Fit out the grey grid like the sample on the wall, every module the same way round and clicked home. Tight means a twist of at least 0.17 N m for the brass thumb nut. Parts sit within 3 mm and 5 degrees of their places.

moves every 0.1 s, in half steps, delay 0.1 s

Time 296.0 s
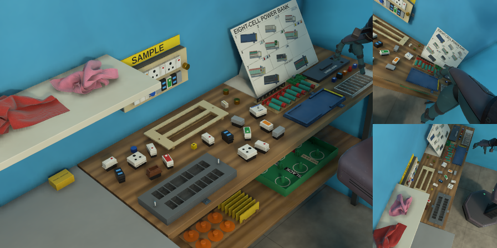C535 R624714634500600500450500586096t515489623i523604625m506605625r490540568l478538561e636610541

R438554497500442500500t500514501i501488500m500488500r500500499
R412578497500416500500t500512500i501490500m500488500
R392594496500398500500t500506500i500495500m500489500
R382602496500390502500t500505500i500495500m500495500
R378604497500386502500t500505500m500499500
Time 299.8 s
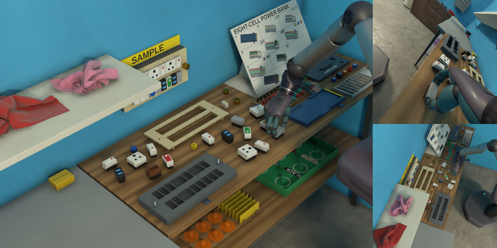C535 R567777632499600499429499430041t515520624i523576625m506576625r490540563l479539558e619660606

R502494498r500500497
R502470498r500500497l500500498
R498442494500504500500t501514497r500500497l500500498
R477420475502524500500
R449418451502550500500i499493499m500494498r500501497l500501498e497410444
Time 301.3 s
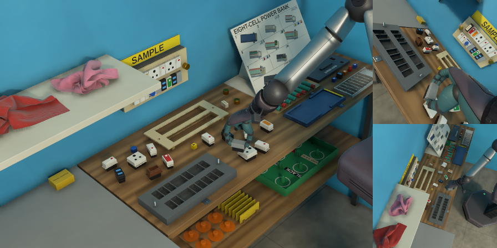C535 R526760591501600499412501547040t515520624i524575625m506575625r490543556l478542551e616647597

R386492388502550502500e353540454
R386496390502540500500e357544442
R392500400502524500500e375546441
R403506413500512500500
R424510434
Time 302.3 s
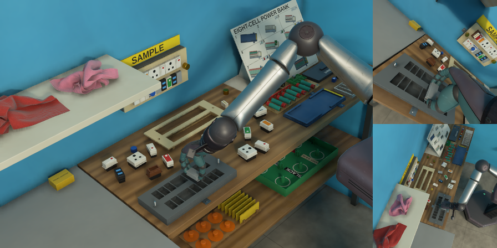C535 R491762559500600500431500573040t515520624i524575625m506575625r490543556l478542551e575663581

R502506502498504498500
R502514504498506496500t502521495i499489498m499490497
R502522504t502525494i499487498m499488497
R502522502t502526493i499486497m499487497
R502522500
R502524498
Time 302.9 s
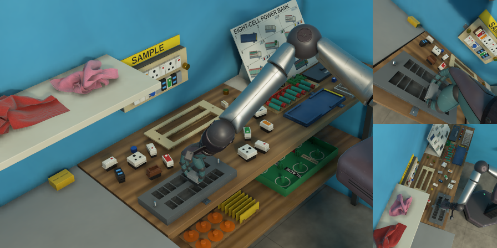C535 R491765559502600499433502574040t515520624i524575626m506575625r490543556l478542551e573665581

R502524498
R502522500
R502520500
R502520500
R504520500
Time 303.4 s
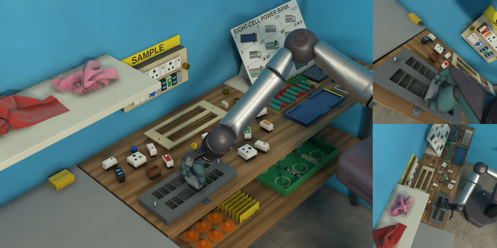C535 R490770559502600499433502574040t515520624i524574625m506575625r490543556l478542551e572668581

R504522500
R504528500
R504534500
R504534498
R504540498
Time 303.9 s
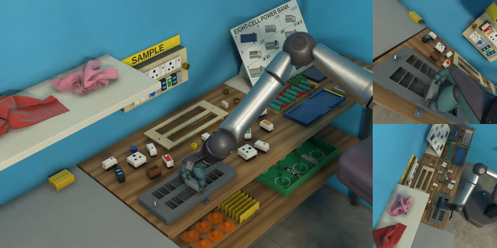C535 R490774559502600499433502574039t514520624i524574625m506574625r490543556l478542551e570671581

R506538498
R506534498
R506518498498500498500
R506508498e504506508
R506498498e506502508
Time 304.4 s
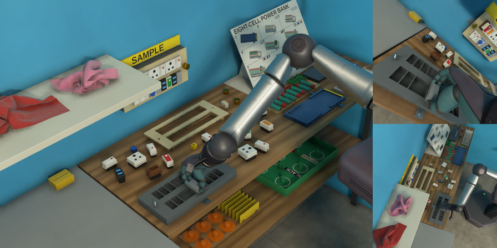C535 R490775559501600500433500575040t514518624i524572624m505573623r490543556l478542551e570672580

R506490498
R506488498
hold
hold
hold
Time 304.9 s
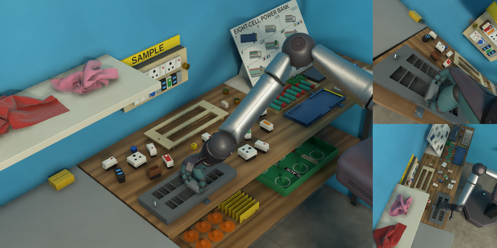C535 R490774559502600499433502575040t515519624i524573625m506574625r490543556l478542551e571671581

R502494500t501514498i499493499m500494499
R502496500t500499500i500499500m500499500
Rt500498500i500502500m500502500
R502492500t500496500i500504500m500504500
R502468500i500504500m500504500
R510442505t500498500i500501500m500501500
R547434525t500494500i500505500m500505500r500499502l500498504
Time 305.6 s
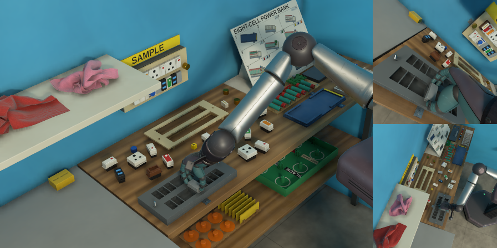C535 R490773559502600499433502575048t514515625i524577625m506578625r490543556l478542551e571670581

R589442549500502500500t500495500r500498506l500499503
R624458569500504500500t501497500r500498504l501498504e599432553
R634468577500508500500r500498506l501499505e607438550
R630474573500516502500r500499505e600446539
R616478564502520502500e587452523
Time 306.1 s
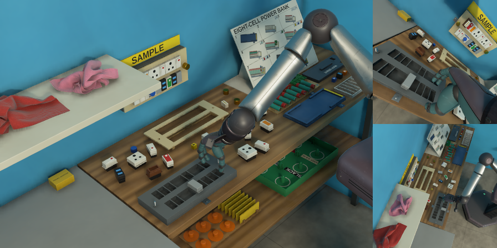C535 R509761570501600499435502576057t515510625i524582625m506583625r490541562l479539556e588656590

R593482551502522502500r500500502l500500501
R570486538502520502500
R541492522
hold
hold
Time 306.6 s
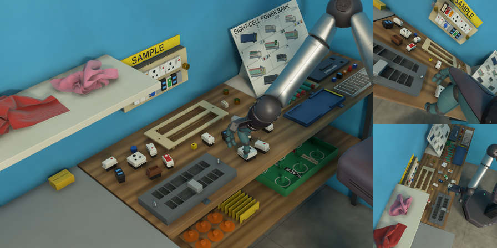C535 R527758581499600500446500584057t515510625i524582625m506583625r490540566l478539559e603648593

hold
R502498500
B507497500
B520492500
B534487500
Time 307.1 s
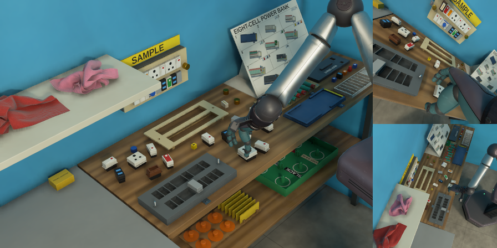C535 R528757582500600500447500585057t515510625i524582625m506583625r490540566l478539559e603647594

B545483501
B552480501
B556478501
B555478500
B549480500
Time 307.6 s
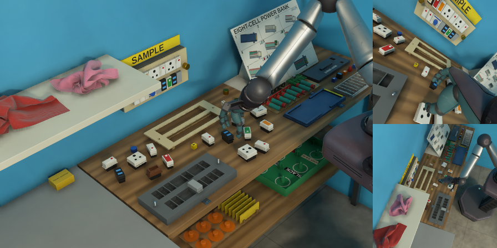C535 R523758611500600500447500585057t515510625i524582625m506583625r490540566l478539559e599647619

B540484501
B529489501
B516494500
hold
hold
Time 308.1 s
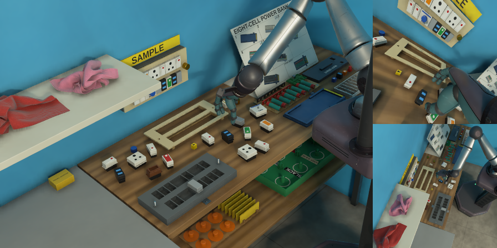C535 R520758629500600500447500585057t515510625i524582625m506583625r490540566l478539559e595647640

hold
hold
hold
hold
hold
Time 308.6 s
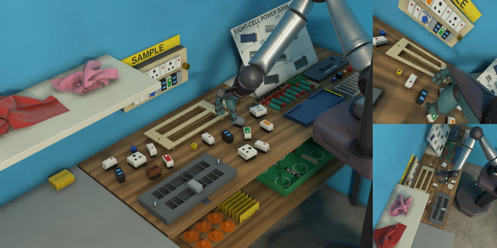C535 R520758628500600500447500585057t515510625i524582625m506583625r490540566l478539559e595647639

hold
R504524506
R507550512500502500500
R507566510
R504560504
R504540500
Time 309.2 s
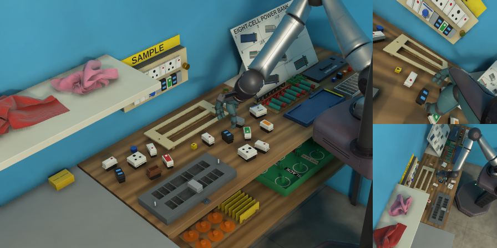C535 R521764630500600500447500585057t515510625i524582625m506583625r490540566l478539559e593652642

hold
hold
hold
R502506496
R502514492
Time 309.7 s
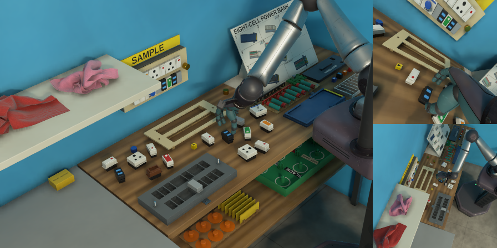C535 R521770630500600500447500585057t515510625i524582625m506583625r490540566l478539559e590656643

R502524492
R502530496e486530509
R502528500e488528509
R502524500e492522508
R502514500t500505500i499497500m500498500e494514504
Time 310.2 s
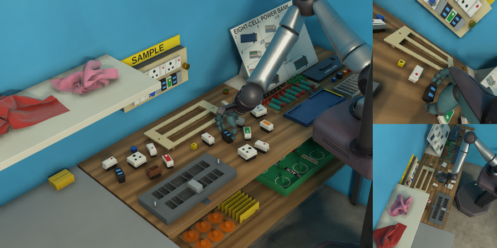C535 R521775629500600500447500585057t515510625i524582625m506583625r490540566l478539559e588660644

R502508498t500504500i499495500m501495500
R502504500t500511500i500488500m501488500
R502502500t500502500i500499500m500499500
Rt500508498i500497499m500497499r500500499l501500499
Rt501513498i499495499m500496499r500500497l501500497
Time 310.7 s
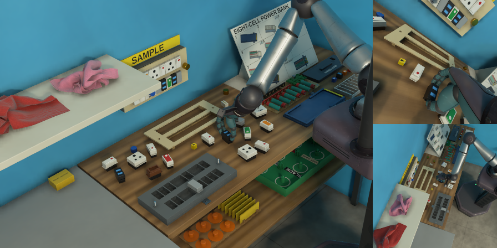C535 R521777629500600500447500585045t515517625i524576625m506576625r490540566l478539559e587662644

Rt501515497i499492499m500493498
Ri499492499r500500497l501500497
Ri499492499m499493499r500500497
R502494498l501501498
R502474498r500500497l500500498
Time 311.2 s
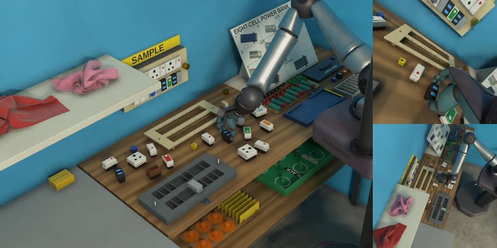C535 R521777629500600500447500585041t515520624i523575625m506575625r490540561l479539555e587662644

R502448496
R497422478i500492499r500501497l500500498
R489412452e508442470
R477434413e474466461
R468464384500498498500t500514498r499501499l500501499e440494455
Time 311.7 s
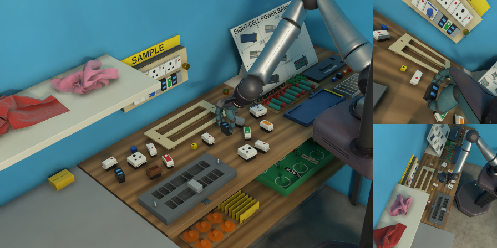C535 R519764624499600500447500585041t515519624i524575625m506575625r490541557l479539552e589654641

R463488364500496498500e417514448
R460496358500494500500e411524443
R462498358500490500500r500501499l500501499e415526438
R462498360500484500500e420526436
R465498372500480500500
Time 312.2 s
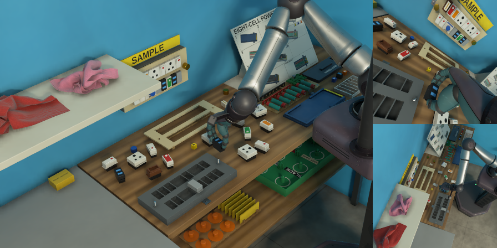C535 R511762594500600500444500583041t515519624i524574625m506575625r490542556l478541551e573655629

R470500389500478500500
R479504415500480500500
R485508439498484500500
R494506464498490500500
R497502484
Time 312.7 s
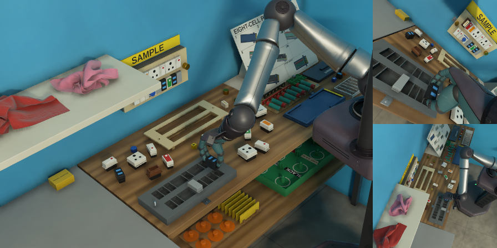C535 R505763574501600500432500574041t515519624i524574625m506575625r490542556l478541551e562659618

hold
hold
hold
R502502500502502504500t502521495i499489498m500490497r500501500
R502506498t503525493i499487497m500488496
R504512496502502504500t503527493i499486497m500487496
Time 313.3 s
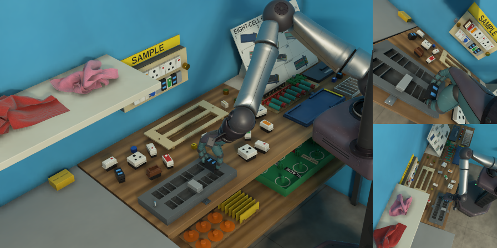C535 R505763573500600500432500573040t515520624i524574625m506575625r490543556l478541551e561660617

R502518498
R502522500
R502524500
R504524500
R504524500
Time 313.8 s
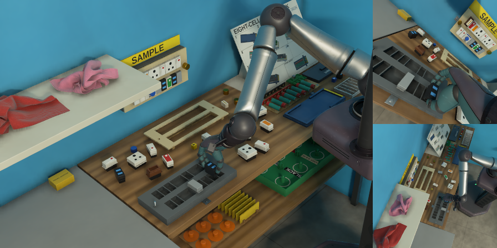C535 R505768572499600501432498574040t515520624i524574625m507574625r490543556l478541551e559663616

R502522500
R502520498
R502518498
R502520500
R502528500
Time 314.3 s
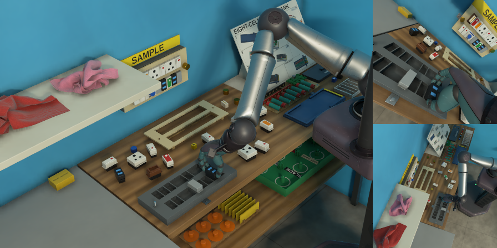C535 R505772572498600501432498574039t515520624i524574625m506574625r490543556l478541551e557666615

R502532500e488528499
R502534500e488530501
R502536500
R504532500
R504530500
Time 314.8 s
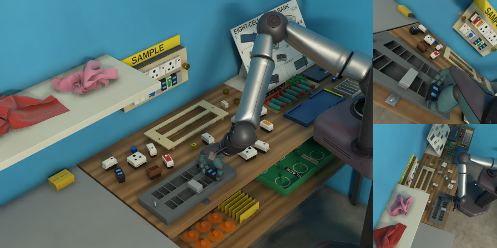C535 R504775572498600501433498574039t514519624i524573625m506574624r490543556l478541551e555669615

R504520500
R504510500
R504500500
R504490500
R504490498
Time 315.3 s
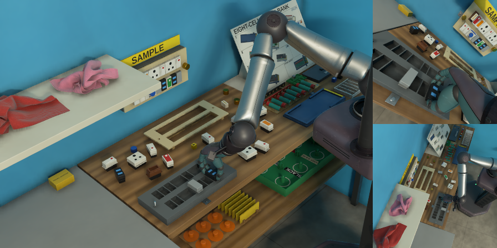C535 R504775572499600501433498574040t514519624i524573625m506574625r490543556l478541551e556668615

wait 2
R502496500t502520495i499489498m499490497
R502498500t500507499i500496499m500496499
Rt500499500i500501500m500501500
R502492500t500497500i500503500m500503500
R502468502t500496500i500504500m500504500
R507446510500502500500t500499500i500501500m500501500
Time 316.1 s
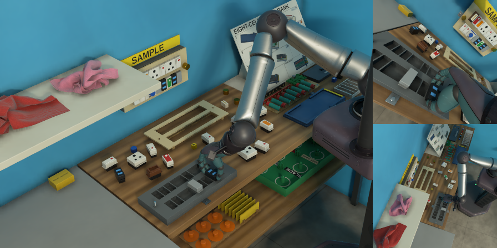C535 R505774572499600501432498574044t514517624i524576625m506576625r490543556l478541551e556667615

R526442545500508500500t500493500i500506500m500506500r500499502l500499501e544456534
R549456584500516500500t500495500m500505500l500499503
R564476619500520498500r500498506l501498506
R571488632498522498500r500499504
R574494638500520498500t501500500e590466571
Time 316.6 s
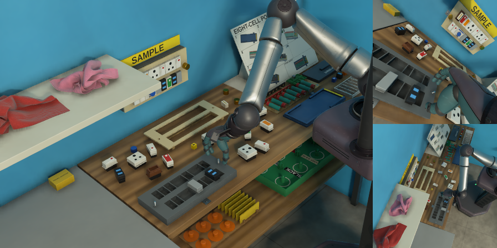C535 R511765585499600501438498579057t514511624i524582625m506583625r490541559l478540554e566658623

R576496638500516500500r500500502l500500503
R576496638500512500500l500500502
R576498638500508500500r500500502
R576496638500506500500r500500502l500500501e613470544
R576498638500506500500r500500502e612474538
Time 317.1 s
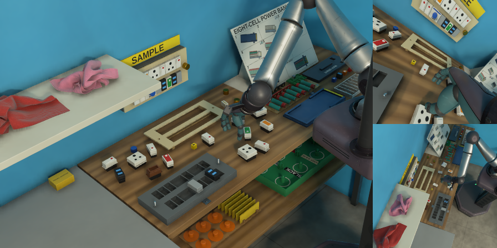C535 R526764616499600500448499585057t515511624i524583625m506583625r490541564l478539559e588650637

R576496638e612476528
R576496638r500499501e607476518
R575496636500502500500e601480511
R573498636e593486507
R567504625e577496508
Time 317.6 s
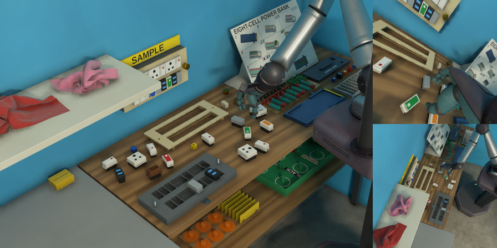C535 R541763644499600500450500587057t515511624i524583625m506583625r490540566l478539559e613644644

R558510607e559506511
R540526572502500500500e535522520
R522538537e515536527
R509532512
hold
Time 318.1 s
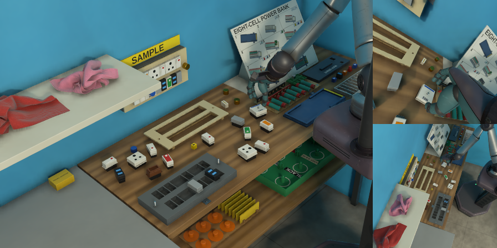C535 R553766667500600500451500587057t515511624i524583625m506583625r490540566l478539559e625646647

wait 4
R500500498
hold
hold
hold
R502520498
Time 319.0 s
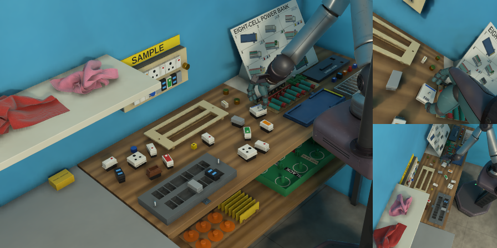C535 R553770668500600500451499587057t515511624i524583625m506583625r490540566l478539559e624649648

R500538498
R500542498
R500530498t500501500i499499500
R502516498t500506500i499497500m500497500r500500499
R502510498500500500500t500505500i500495500m500495500r500501500
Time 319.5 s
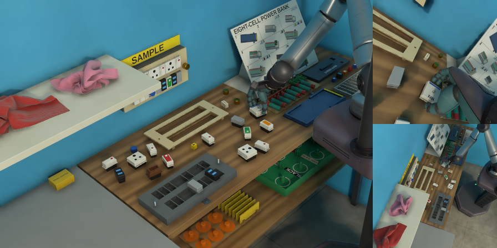C535 R553776668500600500451500587056t515511624i524582625m506583625r490540566l478539559e623654652

Rt500511500i500488500m500488500
R502504500t500502500i500499500m500499500
Rt500508499i500497499m500497499r500500499l501500499
Rt501513498i499496499m500496499r500500497l501501497
Rt501513497i499494499m500494498
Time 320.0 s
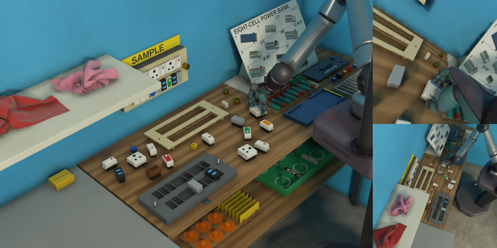C535 R553778668500600500451500587042t515519624i524576625m506576625r490541565l479539559e623656653

Rt501513497i499492499m500493498r500500497l501500497
Rm500492498r500500497l500500498
R502494498l500500498
R502472498t501513498r500500497l500500498e505478488
R500446496e504452472
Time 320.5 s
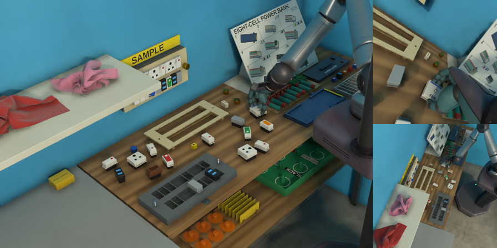C535 R553777668500600500451500587041t515520624i523575625m507575625r490541561l479540555e623656653

R487424479500498500500i500493499m499494499r500501497l500501498e498432458
R469416454500494500500e483426449
R446436423500488500500e464446458
R428462398498482500500r499501498l500501499e444474473
R420486382500480500500e429498488
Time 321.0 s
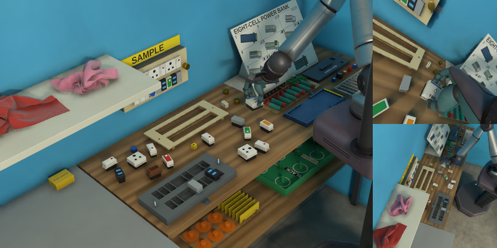C535 R547763659500600500447500585041t515520624i524575625m506575625r490541557l478541552e621643644

R419494376502482500500e421512492
R423498372504484502500e413520493
R425498370506486504500e405524487
R427498368508488508500e399528481
R431498368509490510500e392532474
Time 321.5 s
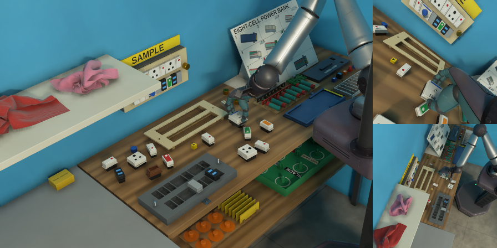C535 R529762631499600503436497577041t515520624i524575625m506575625r490542556l478541551e604645642

R433498367511492511500e388536464
R435498367511494511500e383538450
R433498367511496509500e385540440
R433496367509496510500e390540430
R429496370508498508500e396542421
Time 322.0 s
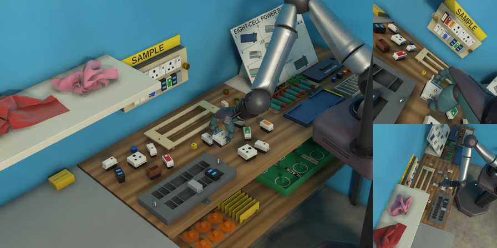C535 R513761602491599510433486573041t515520624i524575625m506575625r490542556l478541551e579653633

R429498372506498506500e403542415
R427498372e411544413
R425498374e421544410
R423498376e431544408
R423500380498500498500e439548409
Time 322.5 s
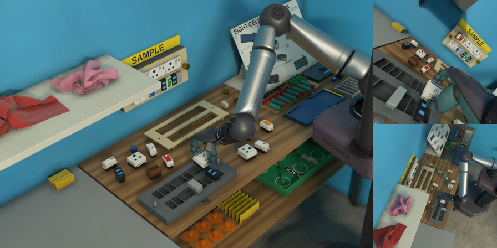C535 R498761577488598514433482572041t515520624i524575625m506575625r490542556l478541551e558662614

R432500391492500494500t500514497r500501500l500500499
R441500409487500491500
R461502442481500485500
R478506471477498481500
R491504490481498485500
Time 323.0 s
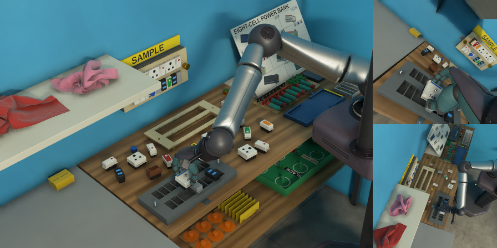C535 R483762553495600506432492573040t515520624i524575625m506575625r490543556l478541551e548671599

hold
hold
hold
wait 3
R504496502
hold
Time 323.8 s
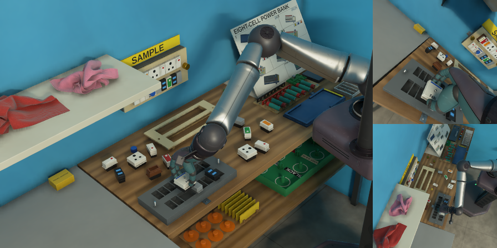C535 R483763553500600499431501572041t515520624i524575625m506575625r490543556l478541551e548672601

hold
hold
R504504496502504500500t502517497i499491499m500492498
R506510494t502524494i499488498m500488496l501500501
R506516494502504500500t502525494i499487498
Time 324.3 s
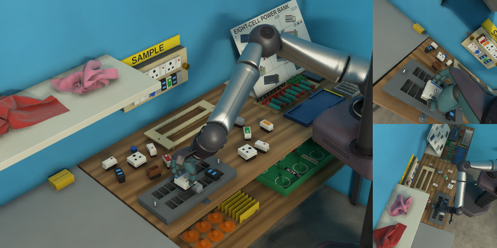C535 R483763553500600500432500573040t515520624i524575625m506575625r490543556l478541551e548672601

R504518496502502500500t502526493i498486497m500487496
R502522498
R502524498
R502524500
R504522500
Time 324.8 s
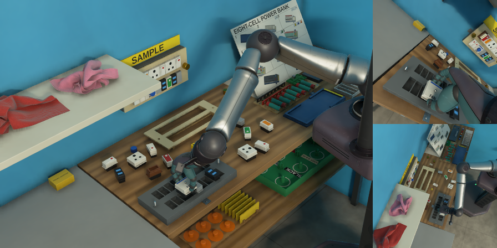C535 R483768552501600501433500574040t515520624i523574625m507575625r490543556l478541551e547675599

R504522500
R504520500
R502520500
R502520500
R502528500
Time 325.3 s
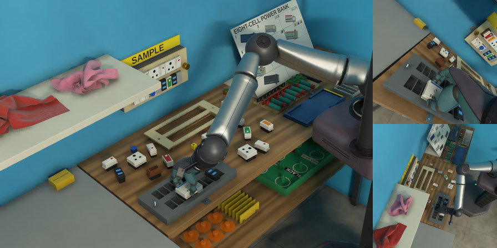C535 R483772552500600501433499574039t514520624i523574625m507575625r490543556l478541551e546678598

R504534500
R504536500
R504540498
R506540498
R506530498
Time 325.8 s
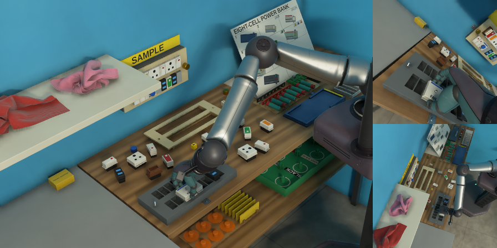C535 R483775552500600501433499574039t513519624i523573625m506574623r490543556l478541551e545680597

R506520500
R506510500
R506500500
R506490500
R506490498
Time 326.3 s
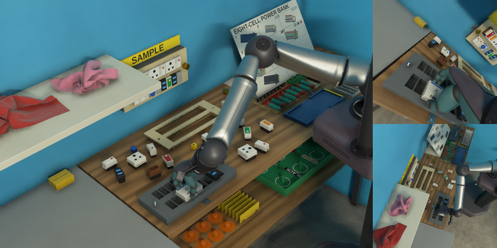C535 R483775552500600501433499574040t514519624i523573625m507574624r490543556l478541551e545680597

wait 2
R504494500t502520496i500490499m499490498
R502498500t500507499i500496499m500497499
Rt500499500i500501500m500501500
R502492500t500497500i499503500m500503500
R502468500t500496500i499504500m500504500e504490508
